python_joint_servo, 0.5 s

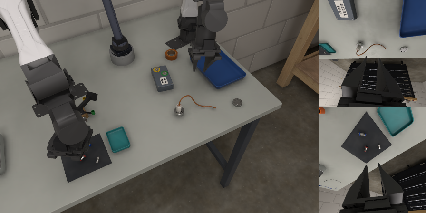R joints -4 4 106 60 100 36, 356 -326 91, 16 -19 -97, 66 75 -4, 29. L joints 32 4 99 54 86 0, 346 107 133, 30 -27 -92, 55 83 -7, 31. Camera 775 -338 691, -53 35 -78, 58 81 -3
right.servo_j([-0.073, 0.073, 1.851, 1.045, 1.749, 0.628])
right.gripper.move(0.029)
left.servo_j([0.557, 0.064, 1.724, 0.946, 1.496, -0.002])
left.gripper.move(0.031)

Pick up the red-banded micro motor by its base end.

right.servo_j([-0.070, -0.029, 2.039, 0.923, 1.874, 0.923])
right.gripper.move(0.024)
left.servo_j([0.818, 0.034, 1.858, 0.605, 1.535, -0.028])
left.gripper.move(0.022)
